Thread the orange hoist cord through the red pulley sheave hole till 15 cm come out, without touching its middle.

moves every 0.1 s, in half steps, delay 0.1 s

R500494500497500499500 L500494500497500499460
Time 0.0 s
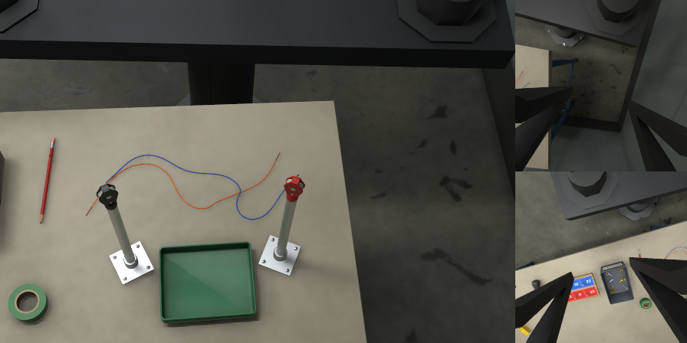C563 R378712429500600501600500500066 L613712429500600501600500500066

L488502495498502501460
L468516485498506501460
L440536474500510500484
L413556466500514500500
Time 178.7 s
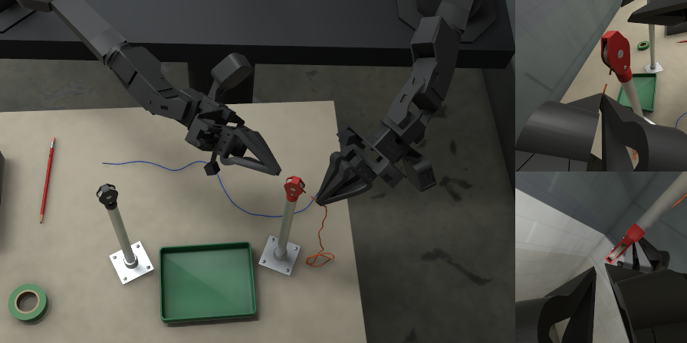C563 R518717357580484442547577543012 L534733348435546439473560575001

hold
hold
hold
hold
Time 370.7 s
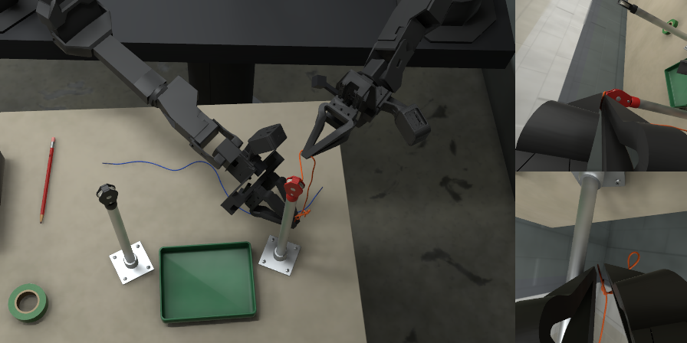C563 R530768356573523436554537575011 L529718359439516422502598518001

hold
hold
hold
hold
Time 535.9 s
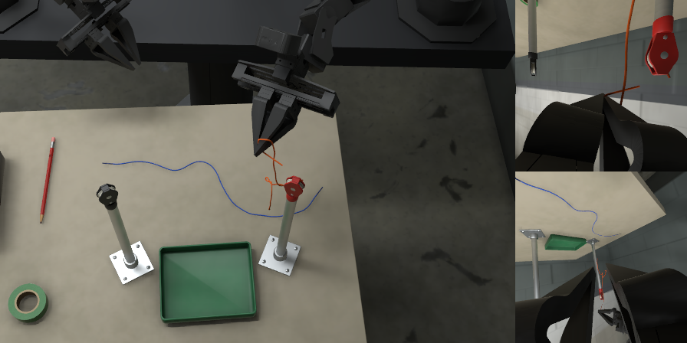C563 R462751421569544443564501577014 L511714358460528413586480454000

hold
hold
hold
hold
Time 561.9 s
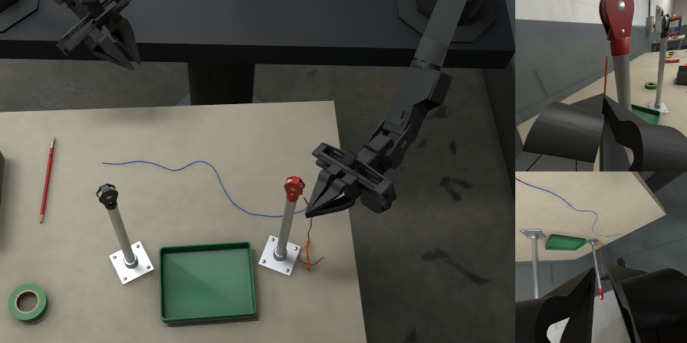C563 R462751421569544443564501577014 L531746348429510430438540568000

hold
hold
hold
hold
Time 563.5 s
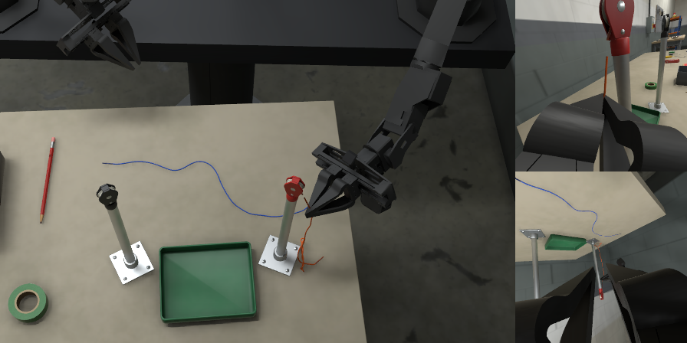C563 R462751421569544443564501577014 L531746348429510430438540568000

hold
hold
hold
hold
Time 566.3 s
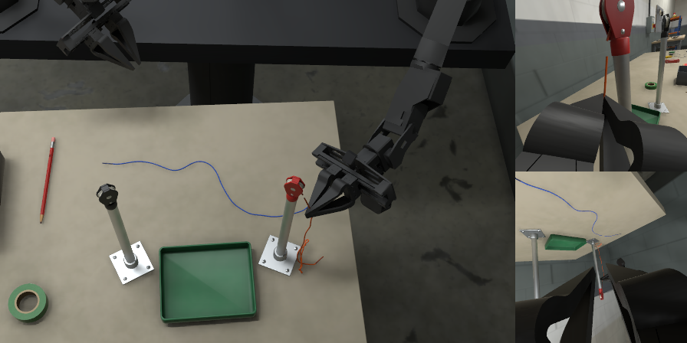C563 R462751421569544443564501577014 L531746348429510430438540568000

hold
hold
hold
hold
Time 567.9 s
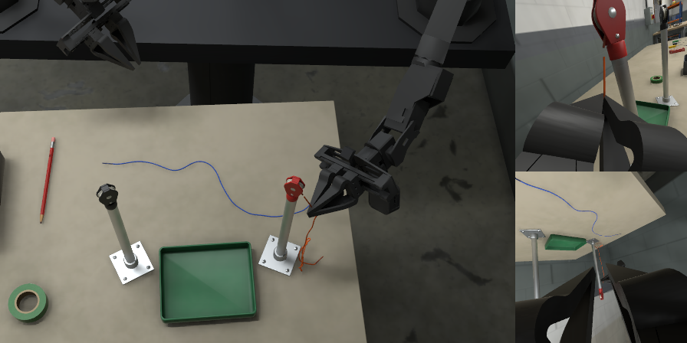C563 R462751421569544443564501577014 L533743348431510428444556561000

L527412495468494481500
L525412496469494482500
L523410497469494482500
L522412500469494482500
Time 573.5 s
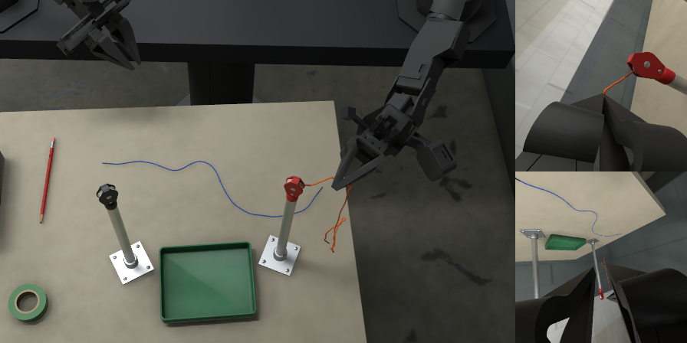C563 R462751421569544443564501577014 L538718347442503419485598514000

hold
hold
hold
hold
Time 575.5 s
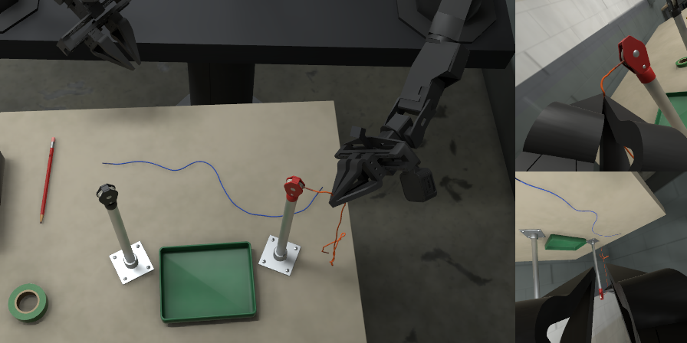C563 R462751421569544443564501577014 L538731346436506423452575546000

L489538501525504528500
L484540504525504528500
L480538506526506529500
L477538507525506528500
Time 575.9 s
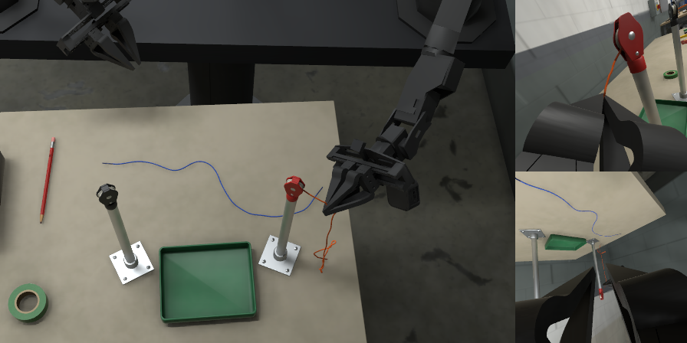C563 R462751421569544443564501577014 L536739346434509425443558558000

L477532507522506525500
L482526505519506520500
L490518503514504515500
L496510500510502511500
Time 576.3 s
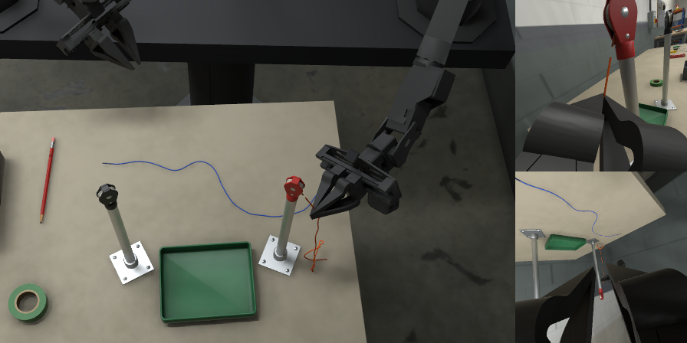C563 R462751421569544443564501577014 L533746348430511429439543567000

hold
hold
hold
hold
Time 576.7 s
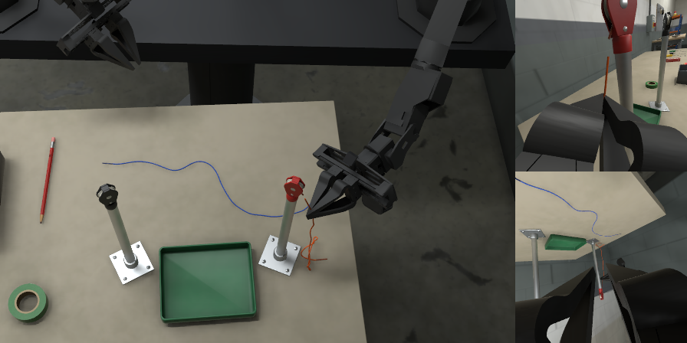C563 R462751421569544443564501577014 L532746348430511430438540568000

hold
hold
hold
hold
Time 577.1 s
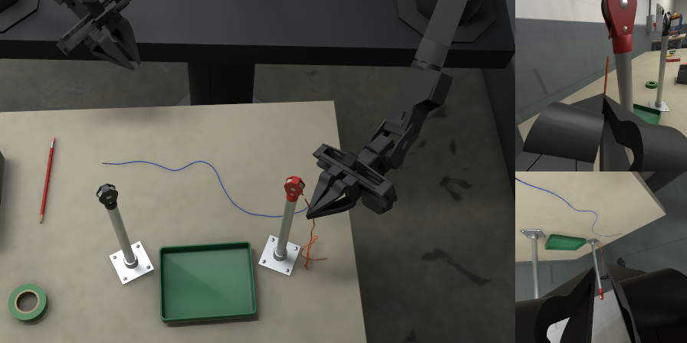C563 R462751421569544443564501577014 L532746348430511430438540568000

hold
hold
hold
hold
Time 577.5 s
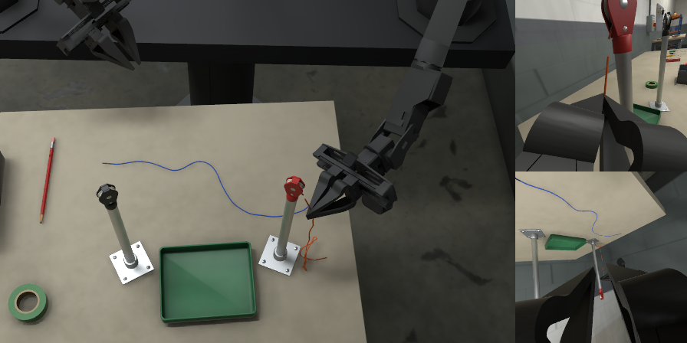C563 R462751421569544443564501577014 L532746348430511430438540568000

hold
hold
hold
hold
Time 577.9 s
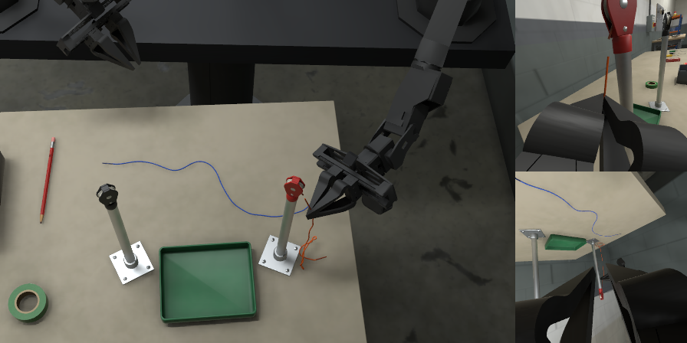C563 R462751421569544443564501577014 L532746348430511430438540568000

hold
hold
hold
hold
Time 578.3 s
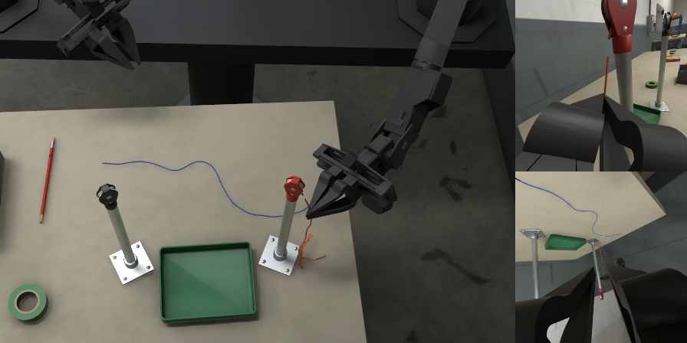C563 R462751421569544443564501577014 L532746348430511430438540568000

hold
hold
hold
hold
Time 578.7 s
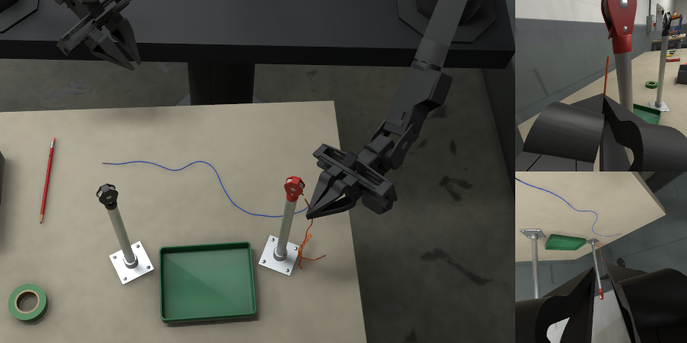C563 R462751421569544443564501577014 L532746348430511430438540568000

hold
hold
hold
hold
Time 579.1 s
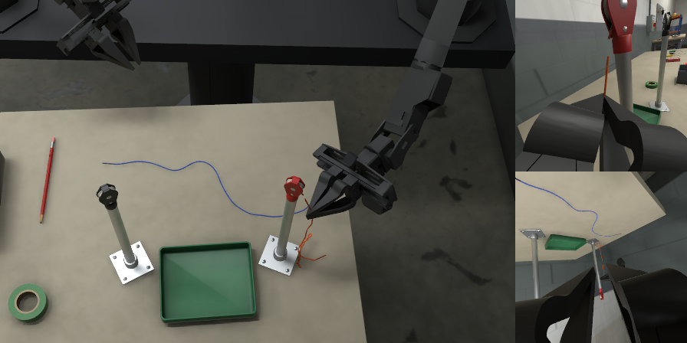C563 R462751421569544443564501577014 L532746348430511430438540568000

hold
hold
hold
hold
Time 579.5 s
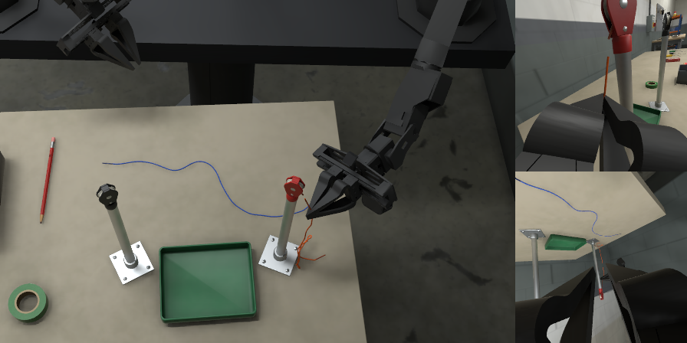C563 R462751421569544443564501577014 L532746348430511430438540568000

hold
hold
hold
hold
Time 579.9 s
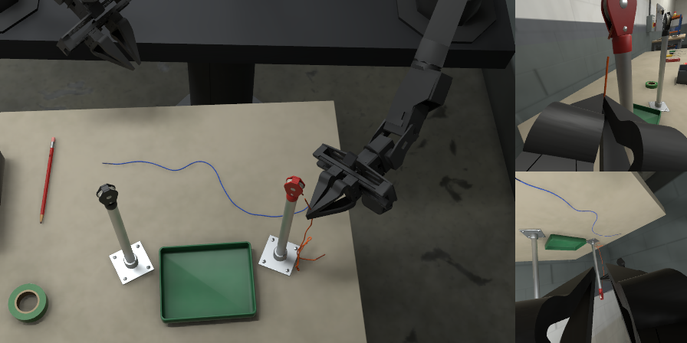C563 R462751421569544443564501577014 L532746348430511430438540568000

hold
hold
hold
hold
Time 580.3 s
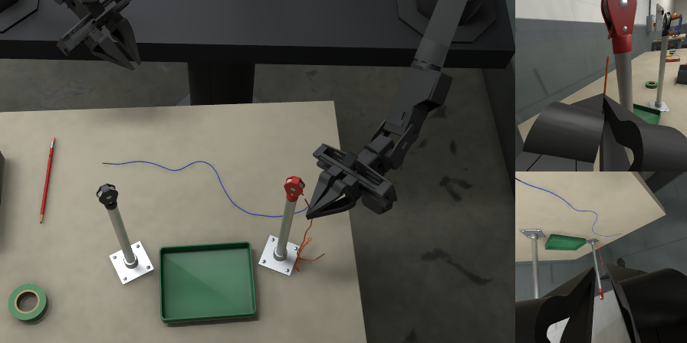C563 R462751421569544443564501577014 L532746348430511430438540568000

hold
hold
hold
hold
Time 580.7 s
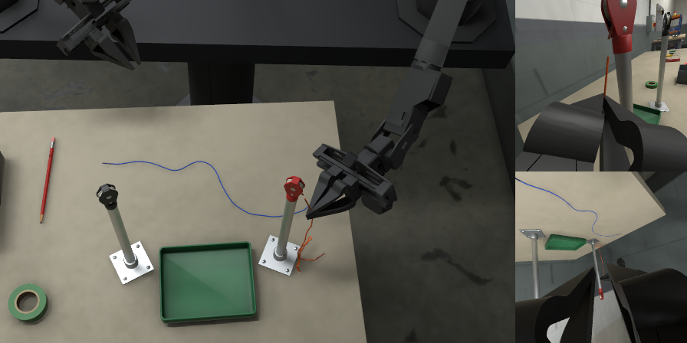C563 R462751421569544443564501577014 L532746348430511430438540568000

hold
hold
hold
hold
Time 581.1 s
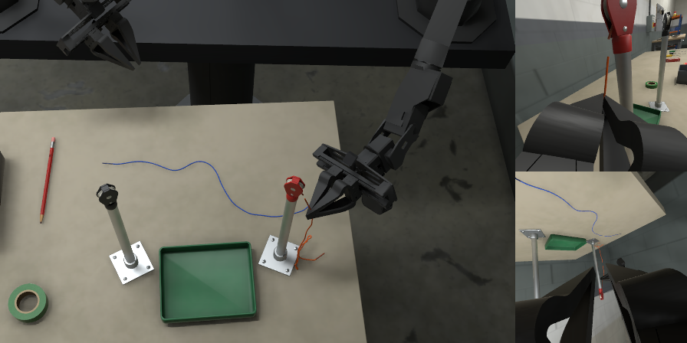C563 R462751421569544443564501577014 L532746348430511430438540568000

hold
hold
hold
hold
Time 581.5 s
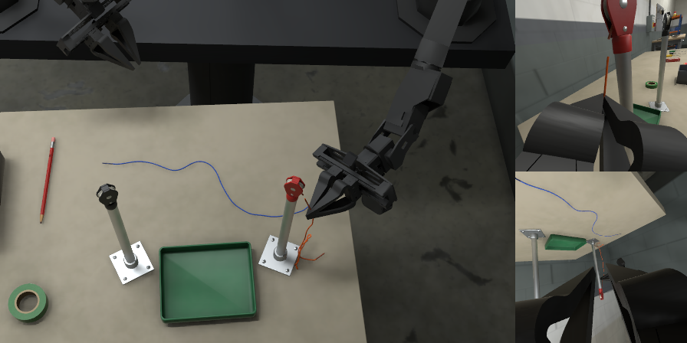C563 R462751421569544443564501577014 L532746348430511430438540568000

hold
hold
hold
hold
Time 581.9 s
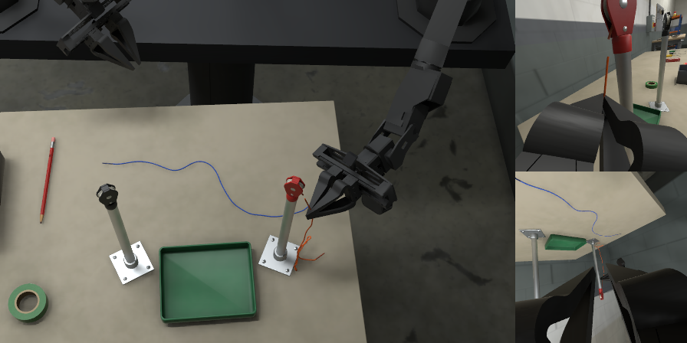C563 R462751421569544443564501577014 L532746348430511430438540568000

hold
hold
hold
hold
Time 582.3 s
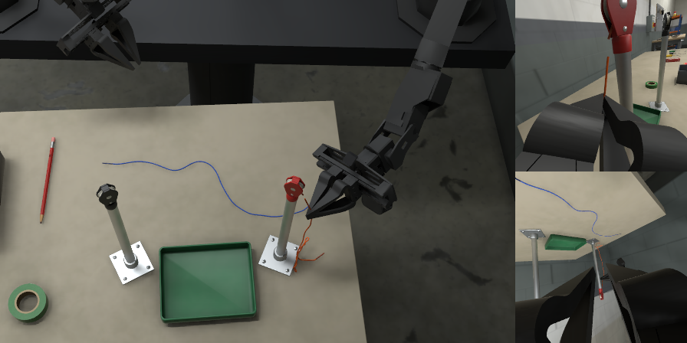C563 R462751421569544443564501577014 L532746348430511430438540568000

hold
hold
hold
hold
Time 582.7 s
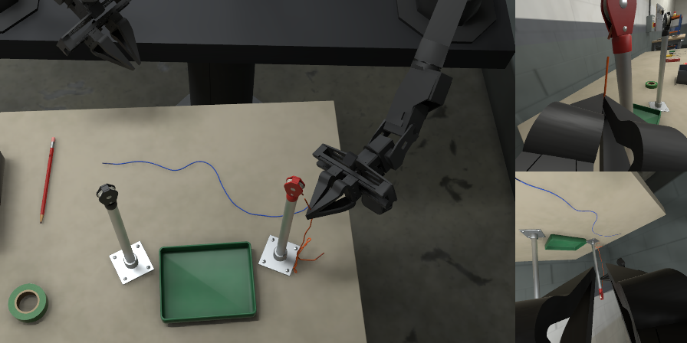C563 R462751421569544443564501577014 L532746348430511430438540568000

hold
hold
hold
hold
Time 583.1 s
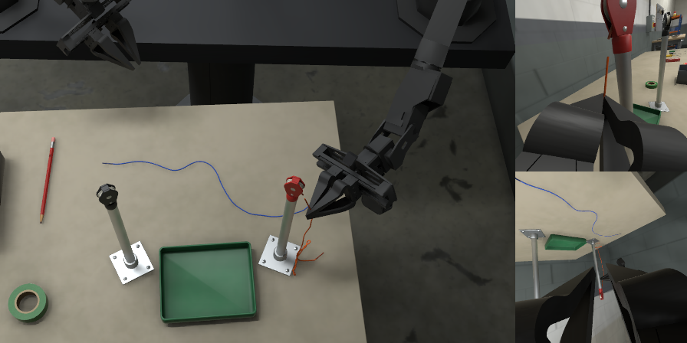C563 R462751421569544443564501577014 L532746348430511430438540568000

hold
hold
hold
hold
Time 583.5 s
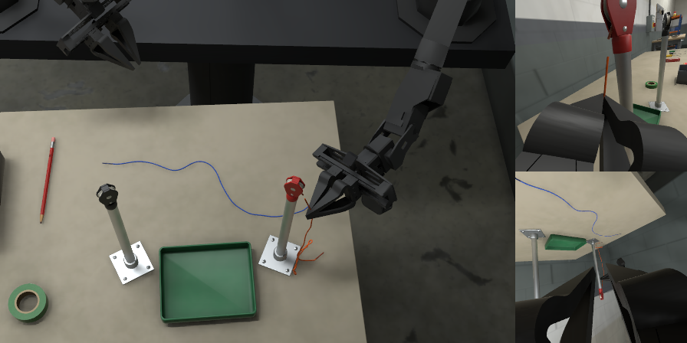C563 R462751421569544443564501577014 L532746348430511430438540568000

hold
hold
hold
hold
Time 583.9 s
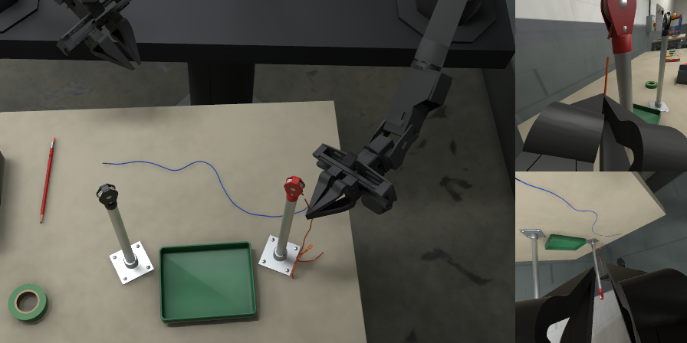C563 R462751421569544443564501577014 L532746348430511430438540568000

hold
hold
hold
hold
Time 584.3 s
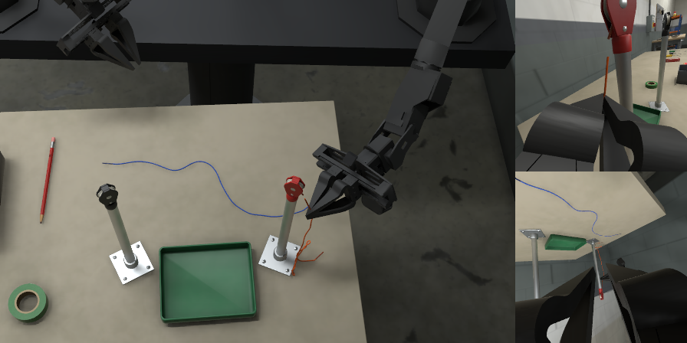C563 R462751421569544443564501577014 L532746348430511430438540568000

hold
hold
hold
hold
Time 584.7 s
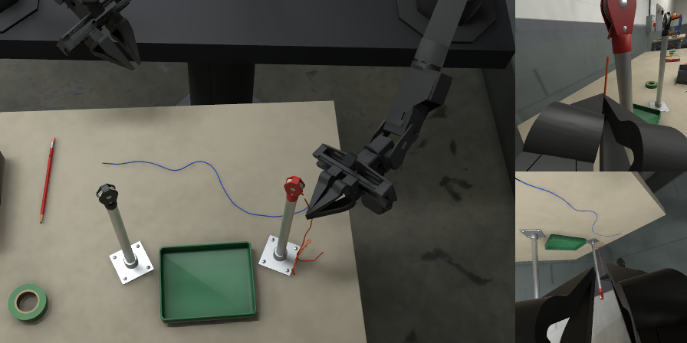C563 R462751421569544443564501577014 L532746348430511430438540568000

hold
hold
hold
hold
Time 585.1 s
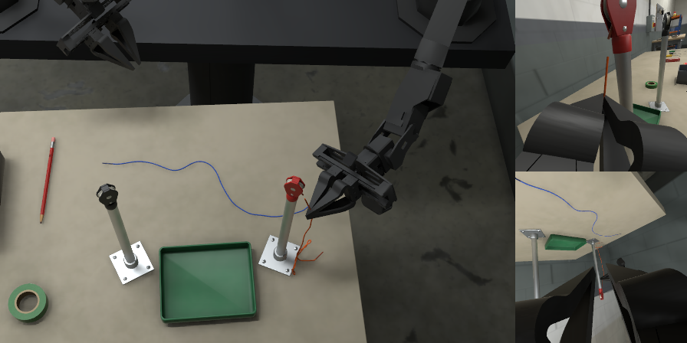C563 R462751421569544443564501577014 L532746348430511430438540568000

hold
hold
hold
hold
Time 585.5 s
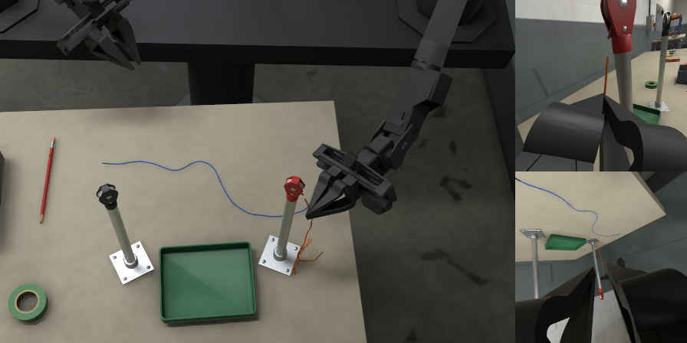C563 R462751421569544443564501577014 L532746348430511430438540568000

hold
hold
hold
hold
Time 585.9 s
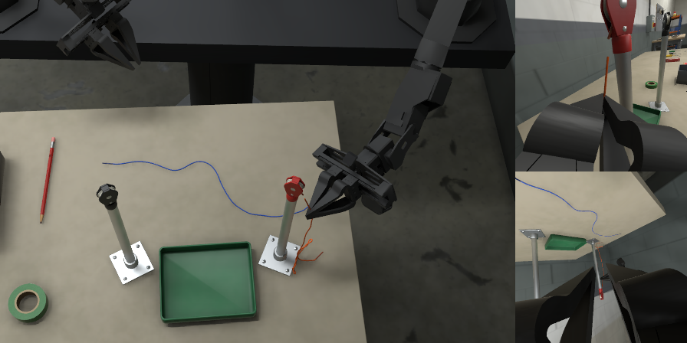C563 R462751421569544443564501577014 L532746348430511430438540568000

hold
hold
hold
hold
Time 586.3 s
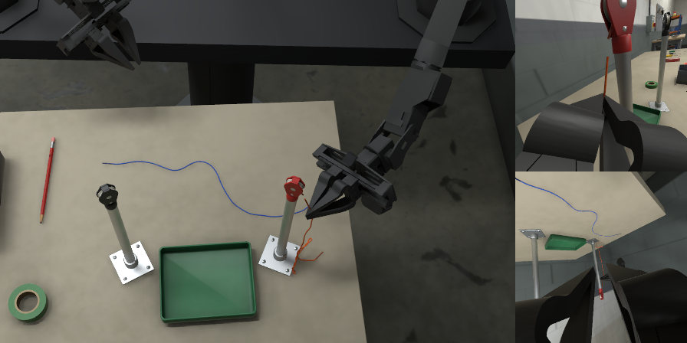C563 R462751421569544443564501577014 L532746348430511430438540568000

hold
hold
hold
hold
